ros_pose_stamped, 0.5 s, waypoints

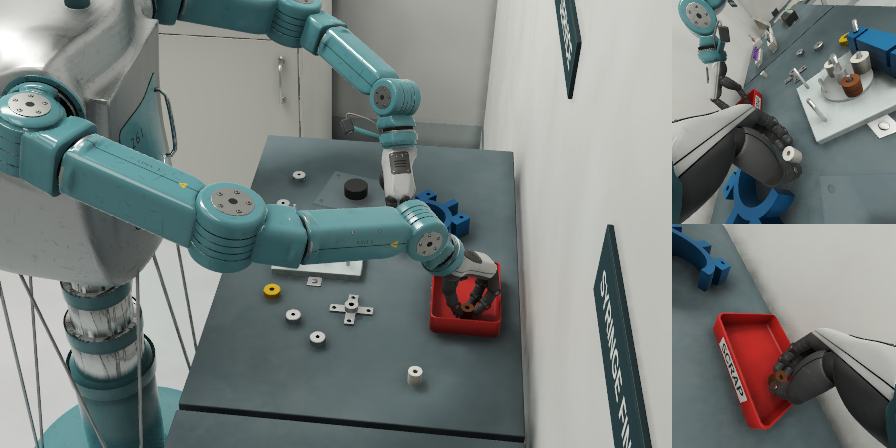R 670 -140 29, 0 0 -100, 87 50 0, 13, tips 15 33 124, 24 60 125, 7 62 125. L 540 71 22, 0 0 -100, -26 97 0, 31, tips 15 -24 124, 23 -70 125, 7 -70 125. Base. Camera 600 -1296 1062, -9 79 -61, 99 12 0
right_pose: {position: {x: 0.6701, y: -0.1401, z: 0.0289}, orientation: {x: -0.501, y: -0.865, z: 0.001, w: 0.000}}
right_gripper: {position: 0.0131}
right_thumb: {thumb_x: 0.0148, thumb_y: 0.0331, thumb_z: 0.1239}
right_index: {index_x: 0.0238, index_y: 0.0605, index_z: 0.1248}
right_middle: {middle_x: 0.0066, middle_y: 0.0618, middle_z: 0.1251}
left_pose: {position: {x: 0.5397, y: 0.0711, z: 0.0222}, orientation: {x: 0.130, y: -0.991, z: 0.000, w: 0.002}}
left_gripper: {position: 0.0312}
left_thumb: {thumb_x: 0.0147, thumb_y: -0.0236, thumb_z: 0.1240}
left_index: {index_x: 0.0234, index_y: -0.0699, index_z: 0.1254}
left_middle: {middle_x: 0.0066, middle_y: -0.0697, middle_z: 0.1252}
base: {forward: 0.0000, left: 0.0000, turn_left: 0.000}

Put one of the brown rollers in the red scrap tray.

right_pose: {position: {x: 0.6700, y: -0.1394, z: 0.0260}, orientation: {x: -0.501, y: -0.865, z: 0.001, w: 0.000}}
right_gripper: {position: 0.0000}
right_thumb: {thumb_x: 0.0158, thumb_y: 0.0411, thumb_z: 0.1219}
right_index: {index_x: 0.0228, index_y: 0.0559, index_z: 0.1232}
right_middle: {middle_x: 0.0063, middle_y: 0.0565, middle_z: 0.1230}
left_pose: {position: {x: 0.5396, y: 0.0709, z: 0.0218}, orientation: {x: 0.131, y: -0.991, z: 0.000, w: 0.001}}
left_thumb: {thumb_x: 0.0152, thumb_y: -0.0239, thumb_z: 0.1238}
left_index: {index_x: 0.0234, index_y: -0.0701, index_z: 0.1255}
left_middle: {middle_x: 0.0066, middle_y: -0.0701, middle_z: 0.1259}
